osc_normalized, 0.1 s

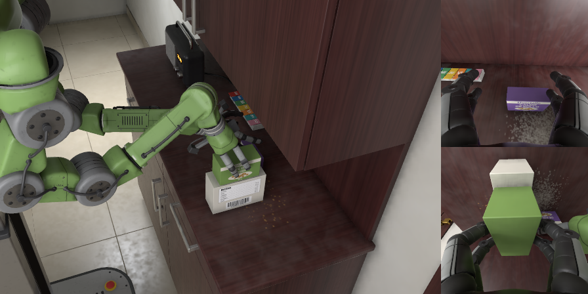R 539 -127 1046, 42 0 -91, 0 100 0, 59, tips 18 -39 146, 18 36 146, -18 37 146, -18 -38 147. L 640 24 1002, 90 1 -43, 1 -100 0, 122, tips 18 69 147, 18 -69 147, -18 -69 147, -18 69 146. Camera 132 -980 1942, 29 69 -67, 93 -37 3

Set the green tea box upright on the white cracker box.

[-0.017, -0.005, 0.043, 0.000, 0.000, 0.000, -0.22, 0.000, -0.035, 0.000, 0.000, 0.046, 0.000, 0.000, 0.046, 0.000, 0.000, -0.047, 0.000, 0.000, 0.000, 0.000, 0.000, 0.000, 0.000, -0.94, 0.000, 0.000, 0.000, 0.000, 0.000, 0.000, 0.000, 0.000, 0.000, 0.000, 0.000, 0.000]
